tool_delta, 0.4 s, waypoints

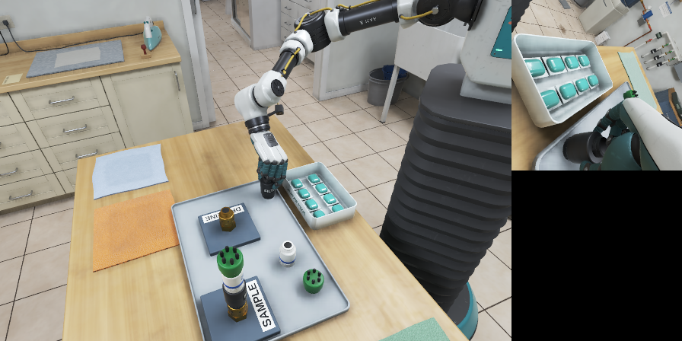R 9 594 672, -22 95 -20, 68 0 -73, 24, tips 15 18 125, 15 72 126, 6 43 73, -10 40 65, -22 39 59. Base. Camera 656, -3 64 77, 100 5 0

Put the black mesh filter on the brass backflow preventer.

R482501470500499501485t501519496i502482496m500500496r500500496l501501496 B500500500
